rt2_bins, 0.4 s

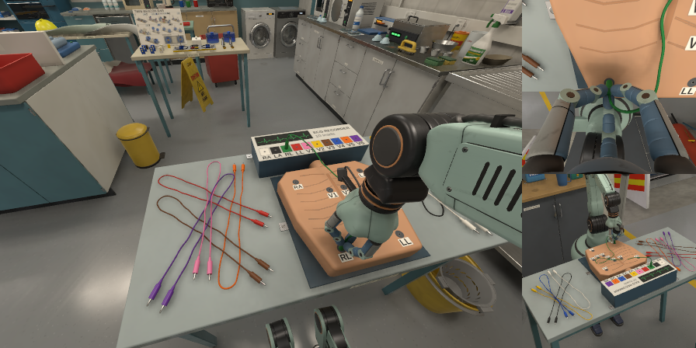R 215 -22 95, 0 1 -100, -50 -86 -1, 3, tips 0 -10 145, 9 6 145, -6 3 145. Base. Head -13 46. Camera 78 192 484, 68 -16 -72, -22 -97 0

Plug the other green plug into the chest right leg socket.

0 127 127 136 128 128 128 255 128 128 128 128 128 128 128 128 128 128 128 128 128 128
